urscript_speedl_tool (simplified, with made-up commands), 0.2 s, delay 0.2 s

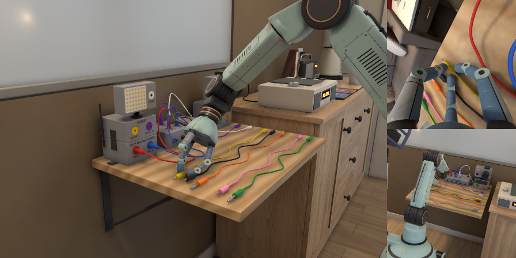R -24 331 774, -41 72 -56, 42 69 58, 17, tips 0 -18 147, 14 7 146, -14 7 146. Base. Camera 348, 0 28 96, 100 0 0

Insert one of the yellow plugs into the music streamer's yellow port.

speedl(in_tool([0.000, 0.005, 0.001, 0.00, 0.00, 0.00]), a=5)
rq_move(221)
set_thumb([0.000, 0.000, 0.000])
set_index([-0.001, 0.005, 0.001])
set_middle([0.001, 0.006, 0.002])
set_base([0.000, 0.000, 0.00])
